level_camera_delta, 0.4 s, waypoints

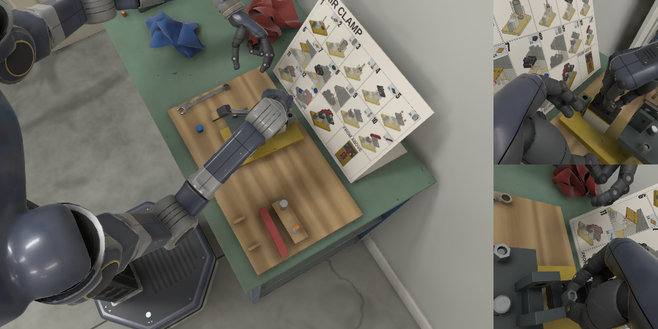R 45 946 510, 7 100 0, 17 -1 99, 1, tips 14 35 124, 17 58 125, 6 44 67, -9 40 59, -21 40 54. L -8 890 635, -10 64 -76, -99 0 13, 53, tips 15 -13 125, 24 -81 126, 7 -81 126, -10 -40 66, -21 -39 59. Base. Camera 1049, -2 93 37, 100 2 0

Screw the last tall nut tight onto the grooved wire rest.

R500500500500494500499t500500500i500500500m500500500r500500500l500500499 L500500500500500500501t500500500i500500500m500500500r500500500l500500500 B500500500
